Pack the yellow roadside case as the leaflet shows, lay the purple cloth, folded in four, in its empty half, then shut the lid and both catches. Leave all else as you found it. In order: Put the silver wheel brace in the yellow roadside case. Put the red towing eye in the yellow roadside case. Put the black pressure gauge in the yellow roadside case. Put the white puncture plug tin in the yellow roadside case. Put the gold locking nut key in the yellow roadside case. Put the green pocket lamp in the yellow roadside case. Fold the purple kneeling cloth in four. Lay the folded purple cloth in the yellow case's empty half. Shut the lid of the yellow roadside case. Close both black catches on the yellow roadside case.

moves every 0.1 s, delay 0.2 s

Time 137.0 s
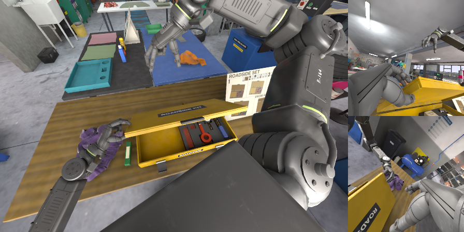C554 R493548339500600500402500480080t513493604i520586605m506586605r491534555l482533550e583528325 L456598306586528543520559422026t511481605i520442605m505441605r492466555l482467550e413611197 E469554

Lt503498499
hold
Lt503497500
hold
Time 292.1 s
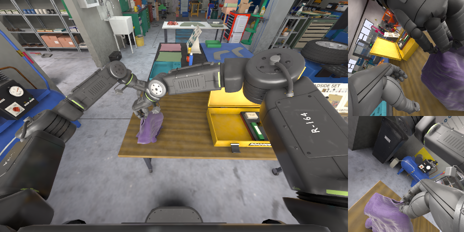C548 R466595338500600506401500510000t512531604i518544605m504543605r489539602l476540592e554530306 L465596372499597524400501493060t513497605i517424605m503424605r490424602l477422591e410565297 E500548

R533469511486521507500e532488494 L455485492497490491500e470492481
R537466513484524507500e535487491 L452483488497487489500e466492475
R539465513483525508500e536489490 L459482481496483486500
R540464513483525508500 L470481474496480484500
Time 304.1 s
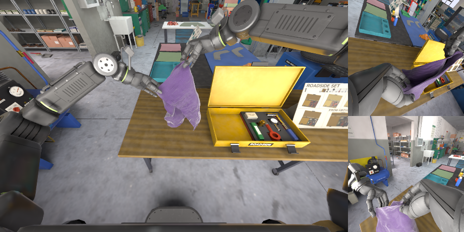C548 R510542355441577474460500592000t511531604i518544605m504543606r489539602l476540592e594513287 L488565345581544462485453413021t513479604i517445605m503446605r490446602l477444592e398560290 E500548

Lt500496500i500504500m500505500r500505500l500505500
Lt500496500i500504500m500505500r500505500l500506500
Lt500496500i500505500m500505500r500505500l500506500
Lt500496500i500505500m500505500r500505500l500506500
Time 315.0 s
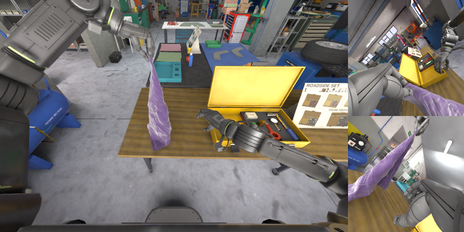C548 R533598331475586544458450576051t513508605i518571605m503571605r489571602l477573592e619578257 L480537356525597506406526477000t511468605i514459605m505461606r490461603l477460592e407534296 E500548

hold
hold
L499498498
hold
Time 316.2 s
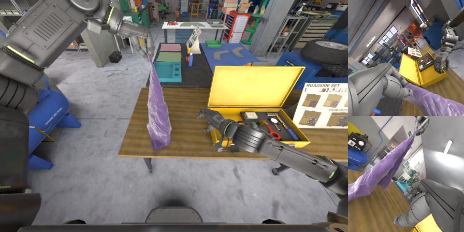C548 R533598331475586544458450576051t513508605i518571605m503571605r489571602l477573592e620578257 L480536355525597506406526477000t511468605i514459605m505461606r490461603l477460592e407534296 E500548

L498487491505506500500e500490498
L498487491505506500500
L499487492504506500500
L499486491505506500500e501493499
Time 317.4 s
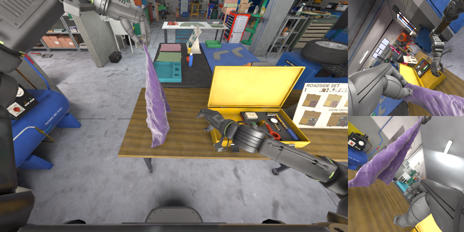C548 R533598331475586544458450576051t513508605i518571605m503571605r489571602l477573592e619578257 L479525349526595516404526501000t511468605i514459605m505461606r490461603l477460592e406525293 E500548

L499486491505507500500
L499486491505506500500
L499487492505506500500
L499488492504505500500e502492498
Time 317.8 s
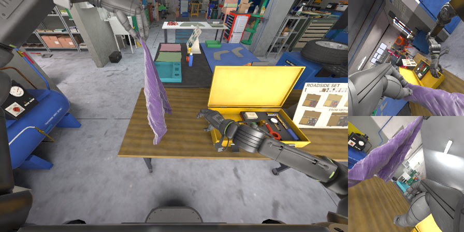C548 R533598331475586544458450576051t513508605i518571605m503571605r489571602l477573592e620578257 L478520346527594519404526509000t511468605i514459605m505461606r490461603l477460592e406522292 E500548

L499492494503504500500
hold
hold
hold
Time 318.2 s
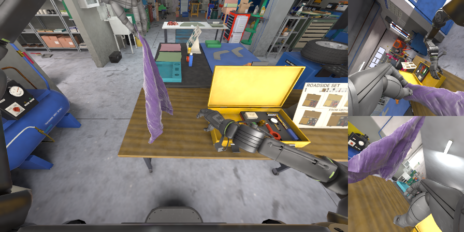C548 R533598331475587544458450576051t513508605i518571605m503571605r489571602l477573592e620578257 L478517344528593522405525516000t511468605i514459605m505461606r490461603l477460592e407520291 E500548

hold
hold
hold
hold
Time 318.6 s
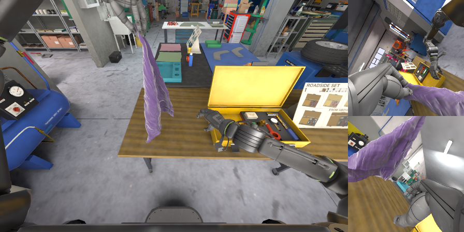C548 R533598331475587544458450576051t513508605i518571605m503571605r489571602l477573592e620578257 L478516344529593522405525517000t511468605i514459605m505461606r490461603l477460592e406520291 E500548

hold
hold
hold
hold
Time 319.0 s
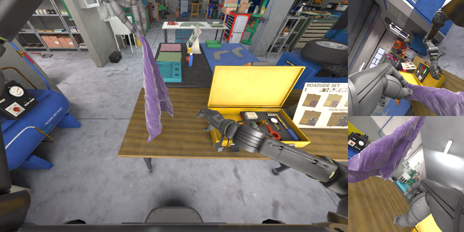C548 R533598331475586544458450576051t513508605i518571605m503571605r489571602l477573592e620578257 L478516344529593522405525517000t511468605i514459605m505461606r490461603l477460592e406520291 E500548

hold
hold
hold
hold
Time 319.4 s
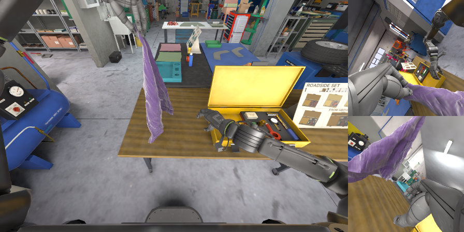C548 R533598331475586544458450576051t513508605i518571605m503571605r489571602l477573592e620578257 L478516344529593522405525517000t511468605i514459605m505461606r490461603l477460592e406520291 E500548

hold
hold
hold
hold
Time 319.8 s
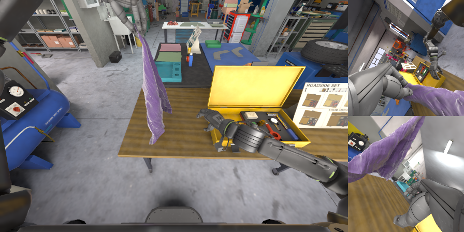C548 R533598331475587544458450576051t513508605i518571605m503571605r489571602l477573592e620578257 L478516344529593522405525517000t511468605i514459605m505461606r490461603l477460592e406520291 E500548

hold
hold
hold
hold
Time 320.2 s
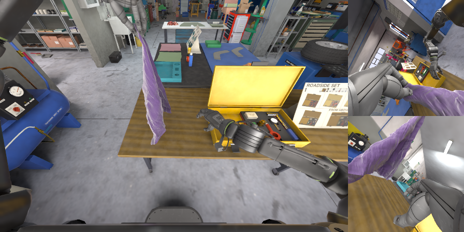C548 R533598331475586544458450576051t513508605i518571605m503571605r489571602l477573592e620578257 L478516344529593522405525517000t511468605i514459605m505461606r490461603l477460592e406520291 E500548

hold
hold
hold
hold
hold
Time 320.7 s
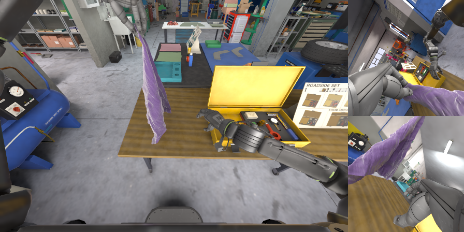C548 R533598331475586544458450576051t513508605i518571605m503571605r489571602l477573592e620578257 L478516344529593522405525517000t511468605i514459605m505461606r490461603l477460592e406520291 E500548

hold
hold
hold
hold
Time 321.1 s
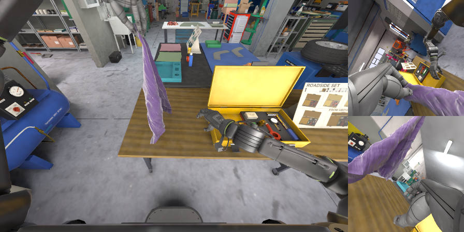C548 R533598331475586544458450576051t513508605i518571605m503571605r489571602l477573592e620578257 L478516344529593522405525517000t511468605i514459605m505461606r490461603l477460592e406520291 E500548

hold
hold
hold
R498499500498502502500
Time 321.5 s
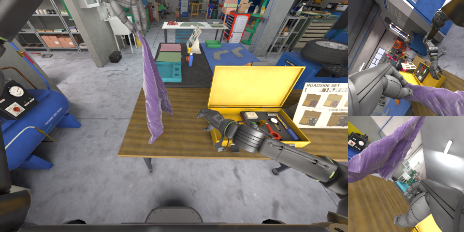C548 R533598331475586544458450576051t513508605i518571605m503571605r489571602l477573592e620578257 L478516344529593522405525517000t511468605i514459605m505461606r490461603l477460592e406520291 E500548

R496499502496505506500
R492500504492509512500
R489500506488513517500e486517511
R486500508485516521500
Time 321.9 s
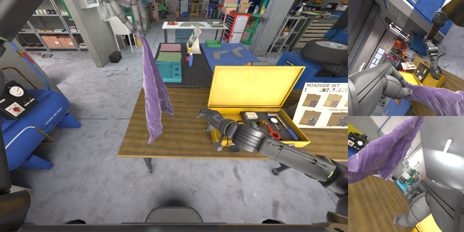C548 R533598331474587543461450577051t513508605i518571605m503571605r489571602l477573592e619579258 L478516344529593522405525517000t511468605i514459605m505461606r490461603l477460592e406520291 E500548

R484500510483518524500
R483501510483518526500
R482501510484519528500
R482501510486519529500
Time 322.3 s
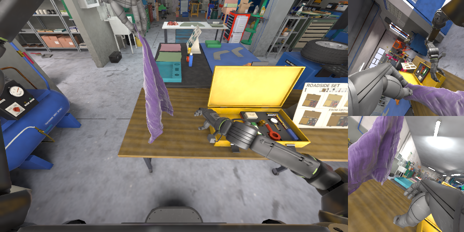C548 R528598334462586535484457589051t513508605i518571605m503571605r489571602l477573592e614585261 L478517344529593522405525517000t511468605i514459605m505461606r490461603l477460592e406520291 E500548

R482501509488519530500
R483502509491519531500
R483502508494519532500e465537489
R483503508496520532500e461539485
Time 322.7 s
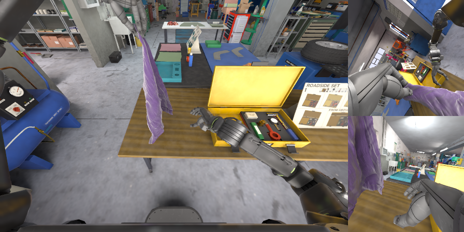C548 R522598337442576531515473595051t513508605i518571605m503571605r489571602l477573592e605596263 L478517344529593522405525517000t511468605i514459605m505461606r490461603l477460592e406520291 E500548

R482503507497520532500 L500499498
R483503507498519531500
R484503506499517528500
R487502504500514523500
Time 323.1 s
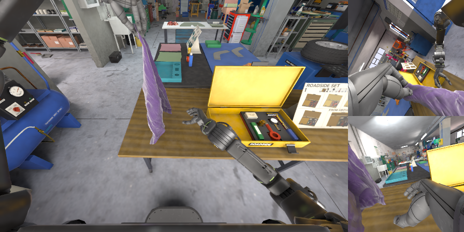C548 R516598340426554541543490590051t513508605i518571605m503571605r489571602l477573592e593608259 L478517344529593522405525517000t511468605i514459605m505461606r490461603l477460592e406520291 E500548

R491502503500510516500
R495501501500506510500
R498500500
hold
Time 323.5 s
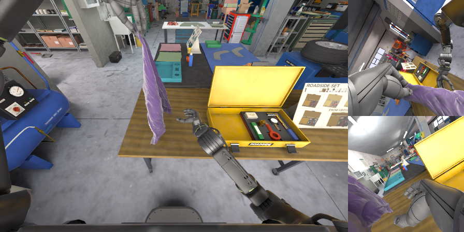C548 R511599343422533553558505581051t513508605i518571605m503571605r489571602l477573592e579618252 L478516344529593522405525517000t511468605i514459605m505461606r490461603l477460592e407520291 E500548

hold
hold
hold
R500499499
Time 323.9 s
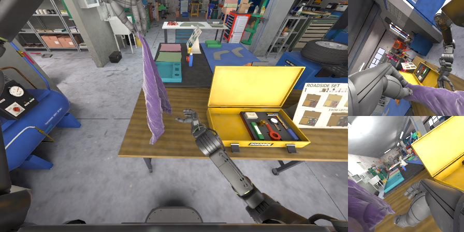C548 R510599343422530555560507580051t513508605i518571605m503571605r489571602l477573592e576619251 L478516344529593522405525517000t511468605i514459605m505461606r490461603l477460592e407520291 E500548

R499500500
R495501504
R489503509
R482506514e483500514
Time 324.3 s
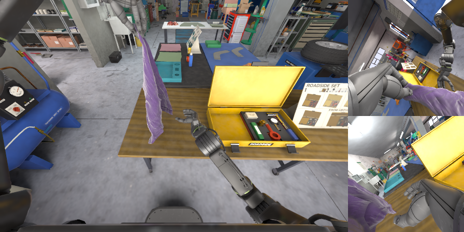C548 R510599343422530555560507580051t513508605i518571605m503571605r489571602l477573592e576619251 L478516344529593522405525517000t511468605i514459605m505461606r490461603l477460592e407520291 E500548

R477508519e479500517
R474509521e476499519
R475509521
R478508518
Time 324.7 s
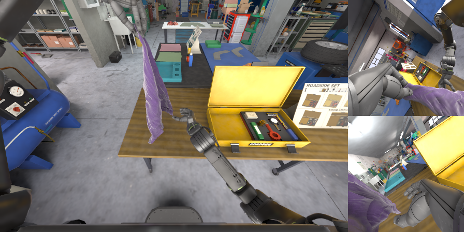C548 R505601348422530555560507580051t513508605i518571605m503571605r489571602l477573592e572619255 L478517344529593522405525517000t511468605i514459605m505461606r490461603l477460592e407520291 E500548

R483506513e488496515
R490503508
R496501503
hold
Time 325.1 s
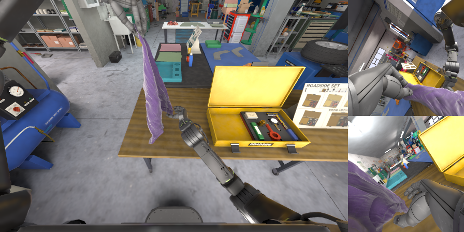C548 R498604354422530555560507580051t513508605i518571605m503571605r489571602l477573592e565619260 L478517344529593522405525517000t511468605i514459605m505461606r490461603l477460592e407520291 E500548

Rt500504500i500496500m500496500r500496500l500497500
Rt500505500i500495500m500495500r500495500l500496500
Ri500495500m500495500r500495500l500496500
Rt500504500i500495500m500495500r500495500l500496500
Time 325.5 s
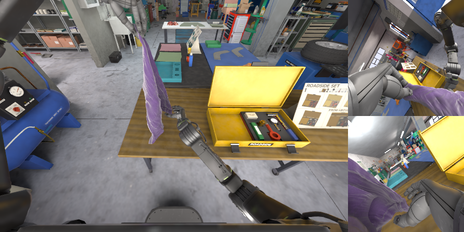C548 R497604355422530555560507580049t513508605i518570605m503570605r489570602l477572592e565618261 L478517344529593522405525517000t511468605i514459605m505461606r490461603l477460592e406520291 E500548

Rt500504500i500495500m500495500r500495500l500496500
Rt500504500i500495500m500495500r500495500
Rt500504500i500495500m500494500r500495500l500496500
Rt500504500i500495500m500494500r500495500
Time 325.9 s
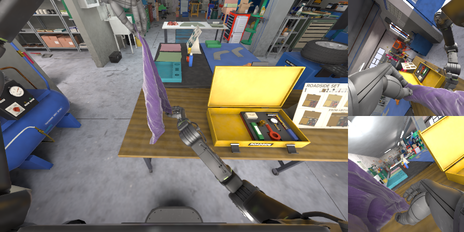C548 R497604355422530555560507580037t513514605i518563605m503563606r489563602l477566592e565618261 L478517344529593522405525517000t511468605i514459605m505461606r490461603l477460592e407520291 E500548

Rt500505500i500495500m500494500r500495500l500496500
Rt499505500i500495500m500494500r500495500l500496500
Rt499505500i500495500m500494500r500495500l500496500
Rt500505500i500495500m500494500r500495500l500496500
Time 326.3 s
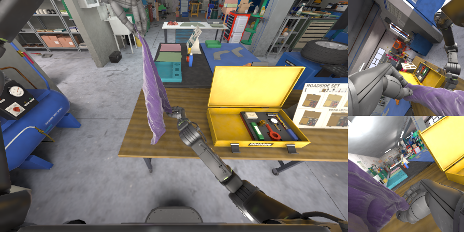C548 R497604355422530555560507580025t513519605i518557605m503556606r489557602l477562592e565618261 L478517344529593522405525517000t511468605i514459605m505461606r490461603l477460592e407520291 E500548

Rt500505500i500494500m500494500r500495500l500495500
Rt500506500i500494500m500494500r500495500l500495500
Rt500506500i500494500m500494500r500495500l500495500
Rt500506500i500494500m500494500r500495500l500494500
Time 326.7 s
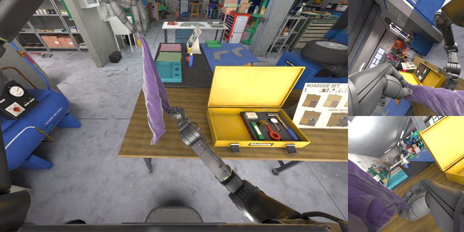C548 R497604355422530555560507580012t513525605i518550606m503548606r489551602l477556592e565618261 L478517344529593522405525517000t511468605i514459605m505461606r490461603l477460592e407520291 E500548

Rt500506499i500494499m500494499r500495500l500494500
Rt500506499i500493498m500495499r500494500l500494500
Rt500507499r500494500l500494500
Rt500505499i500498500m501497499l500492500
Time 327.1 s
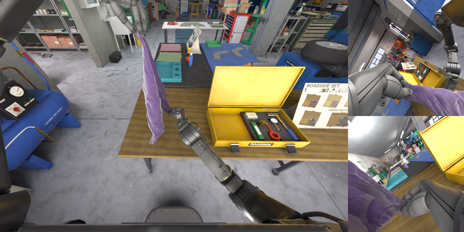C548 R497604355422530555560507580000t513530605i518544606m503542606r489544602l477549592e565618261 L478517344529593522405525517000t511468605i514459605m505461606r490461603l477460592e407520291 E500548

Rt501512496i499494498m501495498
Rt501519493i499490496m501493497
Rt502522491i499489495m501492496
hold
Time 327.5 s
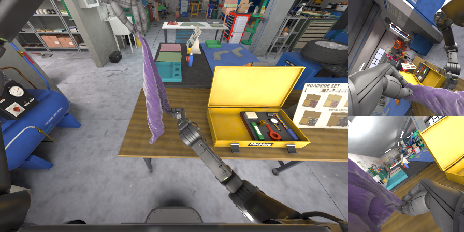C548 R497604355422530555560507580000t513531605i518542605m503541607r489539602l476541592e565618261 L478517344529593522405525517000t511468605i514459605m505461606r490461603l477460592e407520291 E500548

hold
hold
Ri494491496
hold
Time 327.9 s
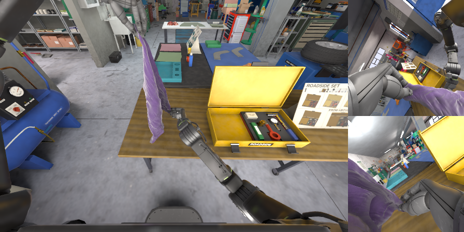C548 R497604355422530555560507580000t515535604i522540605m505539606r489539602l477539592e565618261 L478517344529593522405525517000t511468605i514459605m505461606r490461603l477460592e407520291 E500548

hold
Ri497489495
hold
hold
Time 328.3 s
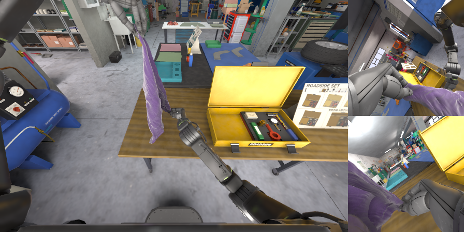C548 R497604355422530555560507580000t513535604i518542605m505539606r489539602l477539592e565618261 L478517344529593522405525517000t511468605i514459605m505461606r490461603l477460592e407520291 E500548

hold
Ri502488495
hold
hold
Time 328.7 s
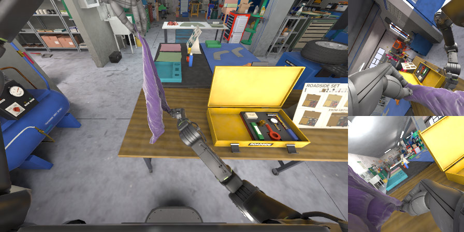C548 R497604355422530555560507580000t513535604i515542605m504538606r489539602l477539592e565618261 L478517344529593522405525517000t511468605i514459605m505461606r490461603l477460592e407520291 E500548

hold
hold
hold
hold
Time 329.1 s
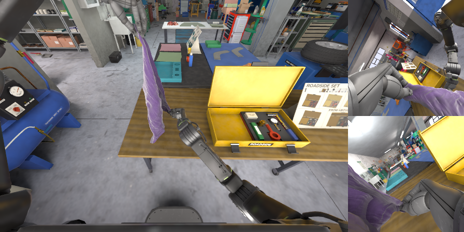C548 R497604355422530555560507580000t513535604i515542605m505538606r489539602l477539592e565618261 L478517344529593522405525517000t511468605i514459605m505461606r490461603l477460592e407520291 E500548

hold
hold
hold
hold
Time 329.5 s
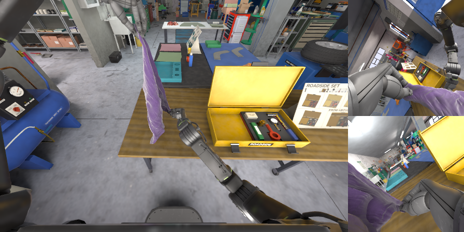C548 R497604355422530555560507580000t513535604i515542605m505538606r489539602l477539592e565618261 L478517344529593522405525517000t511468605i514459605m505461606r490461603l477460592e407520291 E500548

hold
hold
hold
hold
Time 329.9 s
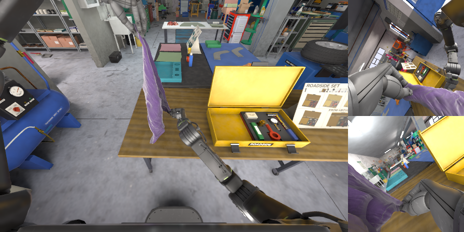C548 R497604355422530555560507580000t513535604i515542605m505538606r489539602l477539592e565618261 L478517344529593522405525517000t511468605i514459605m505461606r490461603l477460592e407520291 E500548

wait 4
R505492496499498497500 L498502497500500499500
R511485493499496493500 L494506495501499497500
R516477490498494489500 L491509492501498495500
R519473487497493487500 L489511490502497494500
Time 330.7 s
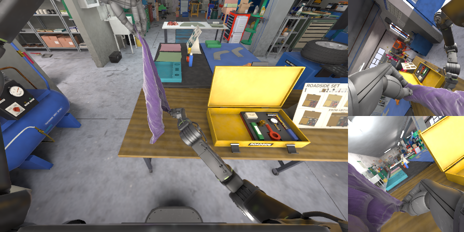C548 R497603355422531555559507580000t513535604i515542605m505538606r489539602l477539592e565618261 L478517344529593522405526517000t511468605i514459605m505461606r490461603l477460592e406520291 E500548

R520469485497492485500 L487513489502497493500
R522466483496491484500e534475525 L486515489502497493500
R524463483496490482500 L484516488502497492500
R526462482496490481500 L483518488502497491500
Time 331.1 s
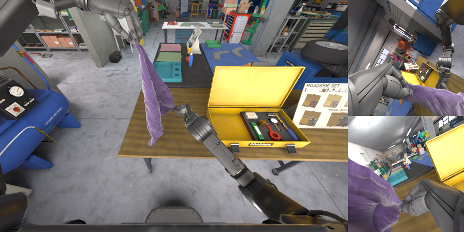C548 R503595351424544548553501585000t513535604i515542605m505538606r489539602l477539592e574614266 L474521341535590525406532514000t511468605i515459605m505461606r490461603l477460592e399525287 E500548

R527459481496489480500e543450533 L483519487502497491500
R527458480496488479500e559423537 L482519487502497491500
R529457480495488479500e566401534 L482519486502496490500
R531458480495489479500e561394522 L482519486502496490500
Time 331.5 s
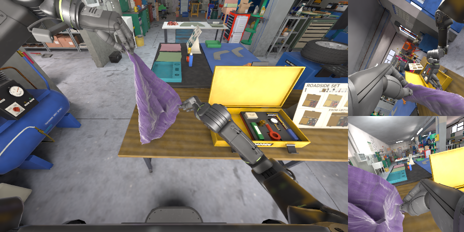C548 R511583345430561537543495590000t513535604i515542605m505538605r489538602l477539592e585603275 L469527338542586528409541512000t511468605i515459605m505461606r490461603l477460592e390533281 E500548

R533457480494489479500e549399509 L482520486502496490500
R532457479494489479500e539409498 L481519486502496491500
R530457479494489479500e529419492 L482519487502497491500
R528458480495489480500 L482519487502497491500
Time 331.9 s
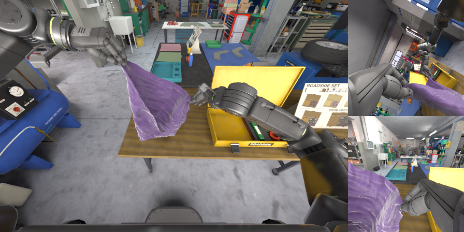C548 R521570338443578525529491595000t513535604i515542605m505538605r489538602l477539592e604572284 L463533334550580533414551509000t512468605i515459605m505461606r490461603l477460592e382540271 E500548

R526460482495490481500e516433484 L483518488502497491500
R525463483495490482500e512438481 L484517489502497491500
R523465484496491483500e510443479 L485516489501497492500
R521468484496492485500e506451479 L487515489501497493500
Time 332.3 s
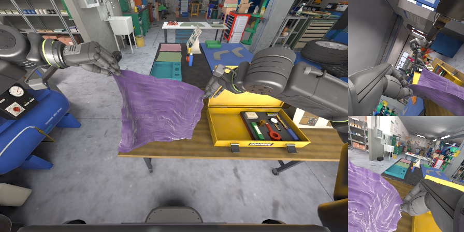C548 R530558332459590515516491598000t513535604i515542605m505537605r489538602l477539592e613548281 L457539331557573537420559507000t512468605i515459605m505461606r490461603l477460592e377545261 E500548

R519471486497493486500e504458480 L488513491501497494500
R516476488497494488500e502465482 L490511493501498495500
R511484492498495492500e501478488 L493507495
R506491496e500488494
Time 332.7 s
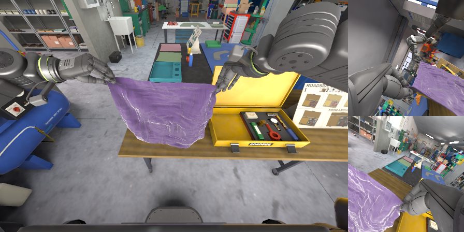C548 R537548327474596508505493600000t513535604i515542605m505537605r489538602l477539592e616531274 L453544328562568540424565505000t512468605i515459605m505461606r490461603l477460592e374548253 E500548

hold
hold
hold
L501499498
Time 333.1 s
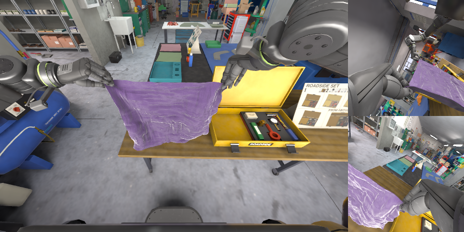C548 R539546326479598505502495600000t513535604i515542605m505537605r489538602l477539592e616525271 L451546328563567540426567505000t512468605i515459605m505461606r490461603l477460592e373548250 E500548

hold
hold
hold
hold
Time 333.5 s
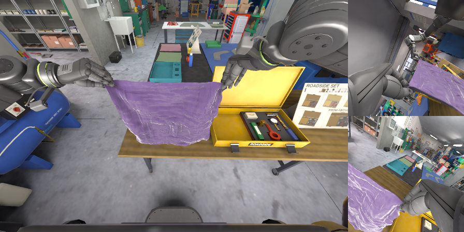C548 R539545326479598505502495600000t513535604i515542605m505537605r489538602l477539592e616525271 L451546327563567540426567505000t512468605i515459605m505461606r490461603l477460592e373548250 E500548

hold
hold
hold
hold
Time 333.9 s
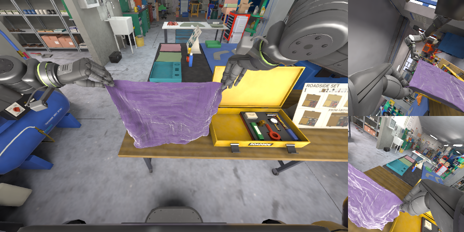C548 R539546326479598505502495600000t513535604i515542605m505537605r489538602l477539592e616525271 L451546327563567540426567505000t512468605i515459605m505461606r490461603l477460592e373548250 E500548

hold
hold
hold
hold
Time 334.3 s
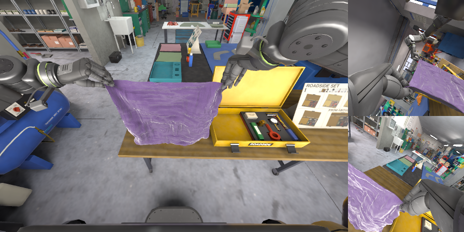C548 R539545326479598505502495600000t513535604i515542605m505537605r489538602l477539592e616525271 L451546327563567540426567505000t512468605i515459605m505461606r490461603l477460592e373548250 E500548

hold
hold
hold
hold
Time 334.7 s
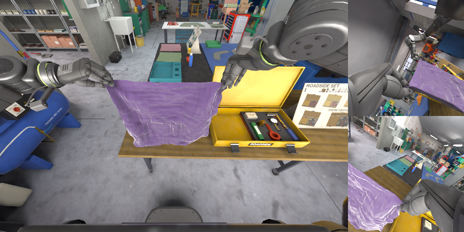C548 R539545326479598505502495600000t513535604i515542605m505537605r489538602l477539592e616525271 L451546327563567540426567505000t512468605i515459605m505461606r490461603l477460592e373548250 E500548

L500499499501499500500
hold
hold
hold
